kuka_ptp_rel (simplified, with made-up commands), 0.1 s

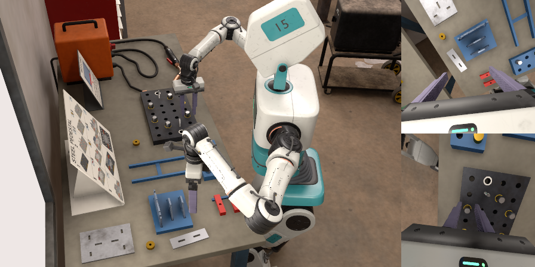R joints 106 50 -104 114 -82 84 -47, 416 -214 61, 0 0 -100, 95 33 0, 40. L joints 106 78 -78 120 107 -112 46, 337 355 178, 0 0 -100, 0 -100 0, 128. Torso joints 310. Base. Camera 258 1327 1308, 5 -75 -66, -100 -8 2

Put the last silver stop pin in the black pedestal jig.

R: PTP_REL {A1 0.02, A2 -2.74, A3 0.66, A4 0.93, A5 0.49, A6 -0.32, A7 3.61}
L: PTP_REL {A1 0.07, A2 -0.07, A3 0.03, A4 -0.02, A5 0.06, A6 -0.07, A7 0.07}
